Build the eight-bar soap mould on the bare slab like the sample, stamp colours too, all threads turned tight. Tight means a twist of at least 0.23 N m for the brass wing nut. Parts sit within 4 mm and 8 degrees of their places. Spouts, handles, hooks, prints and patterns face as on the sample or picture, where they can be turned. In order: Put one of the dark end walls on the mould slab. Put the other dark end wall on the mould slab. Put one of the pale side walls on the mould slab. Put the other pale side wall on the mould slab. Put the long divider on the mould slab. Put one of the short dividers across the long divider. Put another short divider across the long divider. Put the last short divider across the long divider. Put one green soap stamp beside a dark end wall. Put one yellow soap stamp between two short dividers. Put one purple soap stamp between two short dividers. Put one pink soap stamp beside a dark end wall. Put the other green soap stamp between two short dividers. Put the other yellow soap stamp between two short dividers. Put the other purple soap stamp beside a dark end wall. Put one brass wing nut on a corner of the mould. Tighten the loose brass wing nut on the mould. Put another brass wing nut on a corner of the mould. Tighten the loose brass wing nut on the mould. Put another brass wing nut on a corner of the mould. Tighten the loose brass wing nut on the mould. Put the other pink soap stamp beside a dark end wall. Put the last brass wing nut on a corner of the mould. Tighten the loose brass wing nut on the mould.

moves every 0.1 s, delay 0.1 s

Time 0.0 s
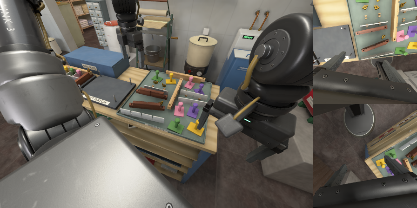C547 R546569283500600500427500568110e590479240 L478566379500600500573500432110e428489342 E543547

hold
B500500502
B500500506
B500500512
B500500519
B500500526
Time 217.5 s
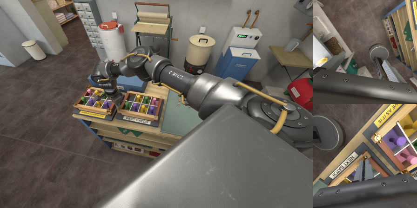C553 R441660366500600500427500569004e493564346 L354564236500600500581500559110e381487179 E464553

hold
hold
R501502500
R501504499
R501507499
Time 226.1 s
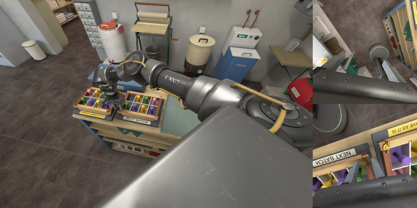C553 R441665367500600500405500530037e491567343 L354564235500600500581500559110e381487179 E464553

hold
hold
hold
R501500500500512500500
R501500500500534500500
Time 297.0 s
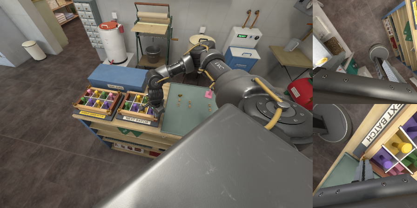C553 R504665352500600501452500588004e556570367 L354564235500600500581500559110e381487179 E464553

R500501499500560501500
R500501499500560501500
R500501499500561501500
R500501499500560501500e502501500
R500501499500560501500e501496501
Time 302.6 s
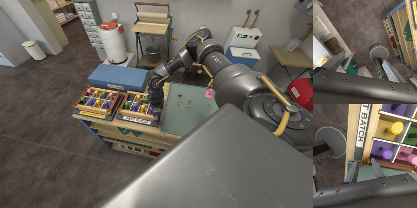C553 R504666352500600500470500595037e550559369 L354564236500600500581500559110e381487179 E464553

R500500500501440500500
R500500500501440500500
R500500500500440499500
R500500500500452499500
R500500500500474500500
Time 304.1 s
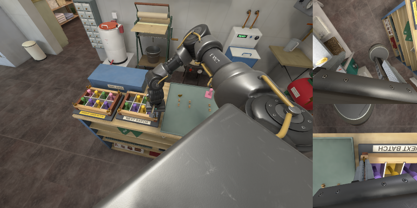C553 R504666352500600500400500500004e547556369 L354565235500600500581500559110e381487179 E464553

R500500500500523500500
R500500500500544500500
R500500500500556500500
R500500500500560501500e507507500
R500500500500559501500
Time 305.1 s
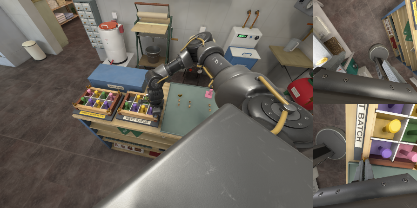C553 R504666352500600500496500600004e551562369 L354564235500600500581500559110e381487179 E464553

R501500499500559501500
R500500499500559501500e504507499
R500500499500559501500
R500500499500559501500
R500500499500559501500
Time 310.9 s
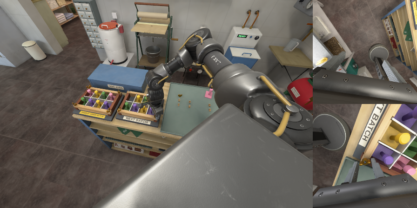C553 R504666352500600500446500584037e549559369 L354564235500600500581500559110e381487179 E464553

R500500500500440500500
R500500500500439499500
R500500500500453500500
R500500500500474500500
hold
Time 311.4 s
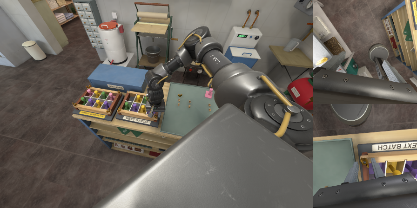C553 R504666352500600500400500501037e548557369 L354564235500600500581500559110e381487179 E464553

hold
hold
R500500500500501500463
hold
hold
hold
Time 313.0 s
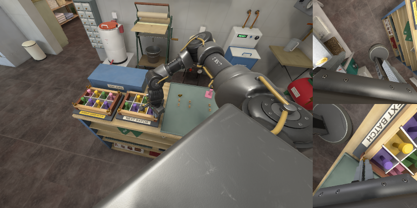C553 R504666352500600500453500588004e552563369 L354564235500600500581500559110e381487179 E464553

R500499499500560500500
R500499499500560501500
R500499499500560501500e505506499
R500499499500560500500
R500499499500560500500
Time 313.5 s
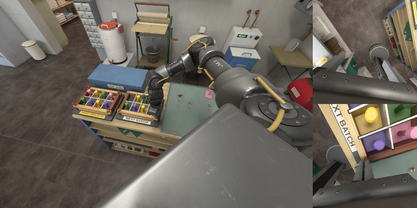C553 R504666352500600500552500585004e554566368 L354564235500600500581500559110e381487179 E464553

R500499499500560501500
R500499499500560501500e504505499
R500499499500560500500
R500499499500560500500
R500499499500560500500
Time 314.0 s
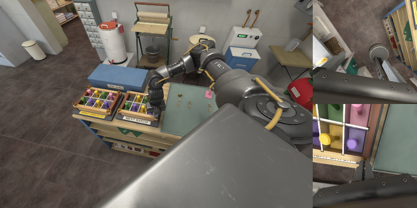C553 R504666352500600500600500498004e556570367 L354564235500600500581500559110e381487179 E464553

R500499499500560500500
R500499499500561500500e502504499
R500499499500561500500
R500499499500559500500e500500500
R500499499500560500500e499497501
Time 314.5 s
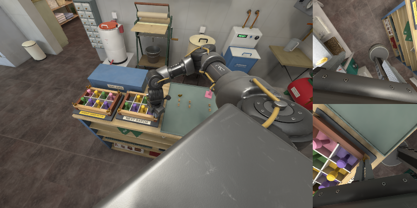C553 R504666352500600500548500412004e557572367 L354564235500600500581500559110e381487179 E464553

R500499499500560500500
R500499499500561500500
R500499499500560500500e501500500
R500498499500561500500e497494501
R500498499500559500500
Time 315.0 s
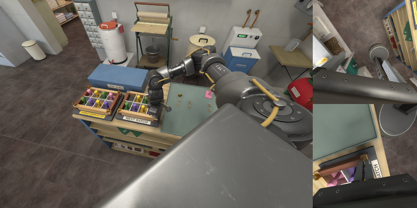C553 R504666352500600500448500414004e557572367 L354564235500600500581500559110e381487179 E464553

R500498499500548500500
R500498500500526500500
hold
hold
hold
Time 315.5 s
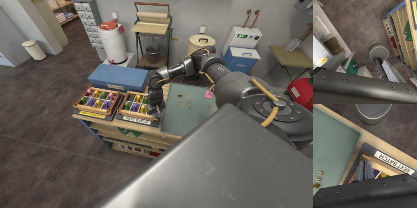C553 R504666352500600500412500453004e557573366 L354565235500600500581500559110e381487179 E464553

hold
hold
R500497500
hold
hold
R500496500501500500533
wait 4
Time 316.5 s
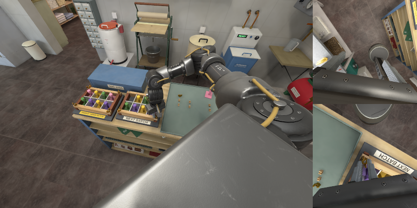C553 R504665352500600501412500453023e557573366 L354565235500600500581500559110e381487179 E464553

hold
R501501500499488500500
R500501500500466500500e498493502
R500500500500448500500
R500500499500441500500
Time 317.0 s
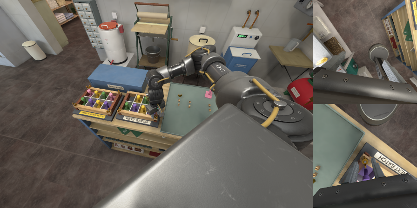C553 R504666352500600500423500436037e557572367 L354565235500600500581500559110e381487179 E464553

R500500499500440500500
R500500500500440500500
R500500500500440499500e495492502
R500500500500440499500
R500500500500440500500
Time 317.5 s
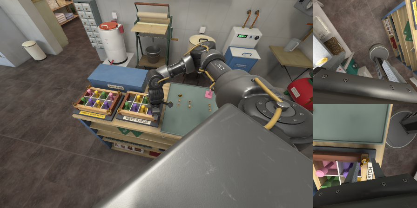C553 R504666352500600500526500404037e555568368 L354564235500600500581500559110e381487179 E464553

R500499500500440500500e497493501
R501500500500440500500
R500500500500440500500e494492501
R500500500500440500500
R500500500501440500500
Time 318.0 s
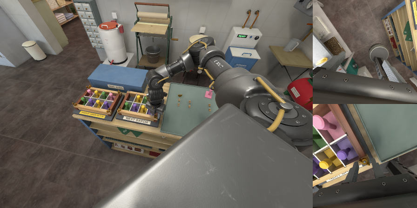C553 R504666352500600500593500464037e554565368 L354564236500600500581500559110e381487179 E464553

R500500500500440500500e495491501
R500500500500440500500
R500499500500440500500
R500500499500440500500
R500500500500440500500e494490501
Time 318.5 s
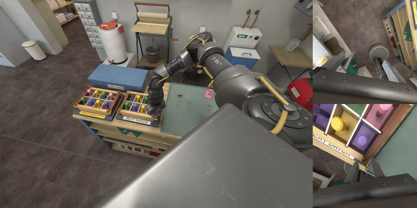C553 R504666352500600500571500571037e551561369 L354565236500600500581500559110e381487179 E464553

R501500500500440500500
R500500501500441500500
R500500500500441500500e501501500
R500500500500440500500
R500500500500439500500e500500500
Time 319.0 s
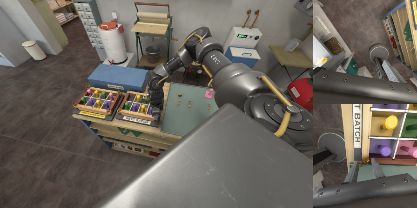C553 R504666352500600500485500599037e549558369 L354565236500600500581500559110e381487179 E464553

R500500500500440500500e501501500
R500500500500441500500
R501500500501440500500
R500500500501440500500
R500500500500452499500
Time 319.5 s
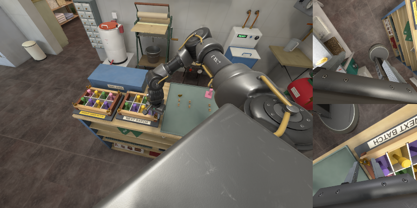C553 R504666352500600500407500537037e549558369 L354565235500600500581500559110e381487179 E464553

R500500500500474499500
hold
hold
hold
hold
hold
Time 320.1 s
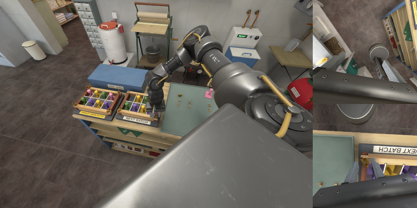C553 R504666352500600501400500494037e547557369 L354565235500600500581500559110e381487179 E464553

R500501500
R500502500
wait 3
R501500499500500500463
hold
R500500500
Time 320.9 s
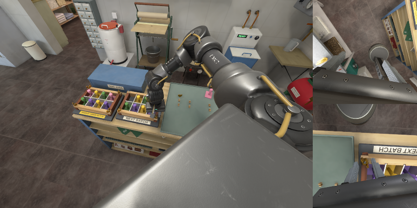C553 R504667352500600500400500494037e547557369 L354565235500600500581500559110e381487179 E464553

hold
hold
hold
hold
hold
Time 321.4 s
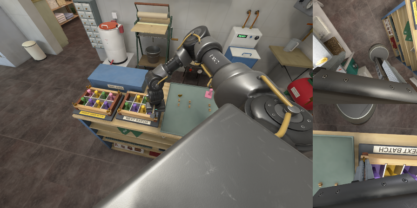C553 R504667352500600501400500494004e547557369 L354565235500600500581500559110e381487179 E464553

R500499500500512500500
R500499500500533500500
R500499500500551501500
R500499500500557501500
R500499500500559501500e506505500
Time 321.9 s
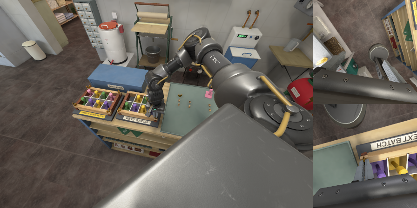C553 R504667352500600500410500543004e550560369 L354565235500600500581500559110e381487179 E464553

R501499500500558501500
R501499500500558501500
R501499500500559500500
R501499499500559500500
R501499499500558501500e505506499
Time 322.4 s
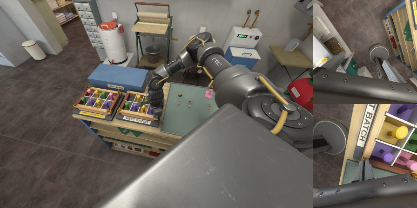C553 R504666352500600500489500599004e552563368 L354564235500600500581500559110e381487179 E464553

R501499499500559501500
R501499499500559501500
R501499499500559500500
R501499499500559500500
R500499499500558500500e503506499
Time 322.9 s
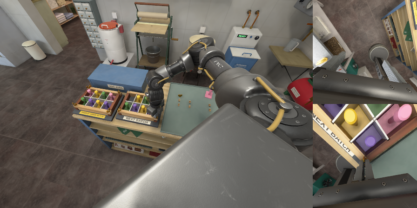C553 R504666352500600500579500561004e555567368 L354565235500600500581500559110e381487179 E464553

R500499499500559500500
R500499499500547500500
R500499499500527500500
hold
hold
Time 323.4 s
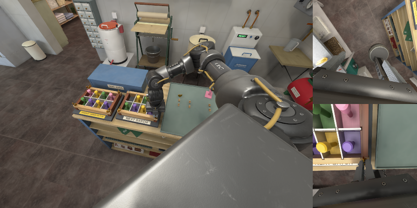C553 R504667352500600500600500496006e555570367 L354564235500600500581500559110e381487179 E464553

hold
R500499499500503501510
hold
hold
hold
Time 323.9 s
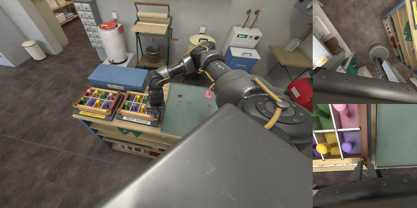C553 R504666352499600500600501494016e556570367 L354564235500600500581500559110e381487179 E464553

hold
hold
R501488501
R501476500e500482503
R500472500
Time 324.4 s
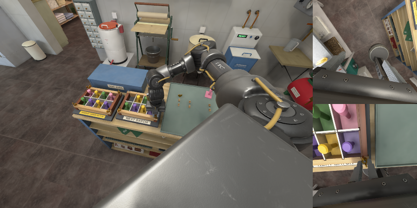C553 R504663352499600500600501493016e556569367 L354565235500600500581500559110e381487179 E464553

R500477499
R500486500
hold
hold
hold
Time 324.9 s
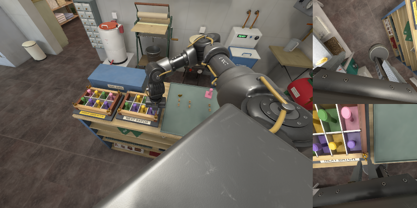C553 R504655352499600500600501493016e557562369 L354565235500600500581500559110e381487179 E464553

hold
B504500505
B516500519
R498500500 B530501535
L495503503 B537501544
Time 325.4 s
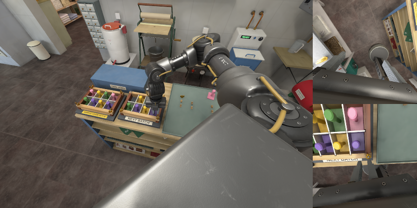C553 R503655353499600501600502493016e555562370 L354564236500600500581500559110e378487181 E464553

B532501537
L496502501 B519500522
hold
R509497494 L511494492
R511497492
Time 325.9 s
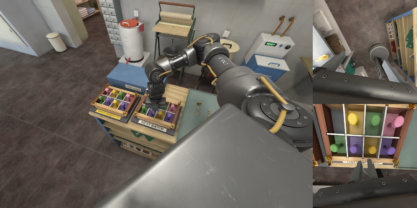C554 R506656350500600500600500493016e560562366 L355565234501600499581500559110e384487175 E464553

hold
hold
hold
hold
hold
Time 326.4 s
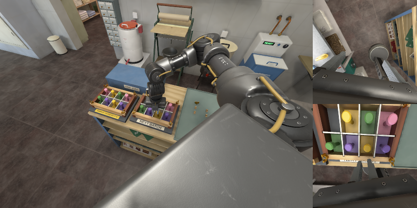C553 R504656352499600500600501493016e558562368 L354565236501600500581500559110e382487178 E464553

hold
hold
R512500502500501500520
R522502507500502500500
R540504512500504500500
